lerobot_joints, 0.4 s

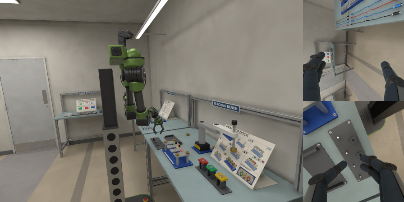R joints -64 13 81 -36 -91 -97, 339 178 946, -6 1 -100, -93 36 6, 30, tips 0 -24 145, 12 23 147, -12 23 147. L joints 88 -12 135 0 -108 0, 94 632 1133, 3 81 -58, -2 -58 -82, 126, tips 0 75 145, 12 -74 147, -12 -74 147. Torso joints 801. Base. Camera -92 -1285 1522, 25 96 -16, 96 -26 -6
{"right_j1.pos": -63.9, "right_j2.pos": 13.5, "right_j3.pos": 80.7, "right_j4.pos": -36.3, "right_j5.pos": -90.7, "right_j6.pos": -97.0, "right_grip.pos": 24, "right_thumb_x.pos": 0.0, "right_thumb_y.pos": -24.1, "right_thumb_z.pos": 145.1, "right_index_x.pos": 11.5, "right_index_y.pos": 23.1, "right_index_z.pos": 146.7, "right_middle_x.pos": -11.5, "right_middle_y.pos": 22.5, "right_middle_z.pos": 146.5, "left_j1.pos": 88.3, "left_j2.pos": -11.8, "left_j3.pos": 134.5, "left_j4.pos": 0.0, "left_j5.pos": -108.0, "left_j6.pos": -0.4, "left_grip.pos": 100, "left_thumb_x.pos": 0.0, "left_thumb_y.pos": 75.2, "left_thumb_z.pos": 145.4, "left_index_x.pos": 11.5, "left_index_y.pos": -74.1, "left_index_z.pos": 146.5, "left_middle_x.pos": -11.5, "left_middle_y.pos": -74.1, "left_middle_z.pos": 146.5, "t1.pos": 800.6, "forward.pos": 0.0, "left.pos": 0.0, "turn_left.pos": 0.0}

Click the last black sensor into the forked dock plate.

{"right_j1.pos": -70.4, "right_j2.pos": 27.2, "right_j3.pos": 51.6, "right_j4.pos": -37.3, "right_j5.pos": -76.0, "right_j6.pos": -90.2, "right_grip.pos": 24, "right_thumb_x.pos": 0.0, "right_thumb_y.pos": -24.3, "right_thumb_z.pos": 145.1, "right_index_x.pos": 11.5, "right_index_y.pos": 24.0, "right_index_z.pos": 146.7, "right_middle_x.pos": -11.5, "right_middle_y.pos": 23.1, "right_middle_z.pos": 146.5, "left_j1.pos": 88.3, "left_j2.pos": -11.9, "left_j3.pos": 134.7, "left_j4.pos": 0.0, "left_j5.pos": -108.0, "left_j6.pos": -0.4, "left_grip.pos": 100, "left_thumb_x.pos": 0.0, "left_thumb_y.pos": 75.2, "left_thumb_z.pos": 145.4, "left_index_x.pos": 11.5, "left_index_y.pos": -74.1, "left_index_z.pos": 146.5, "left_middle_x.pos": -11.5, "left_middle_y.pos": -74.1, "left_middle_z.pos": 146.5, "t1.pos": 800.6, "forward.pos": 0.0, "left.pos": -0.1, "turn_left.pos": 0.0}
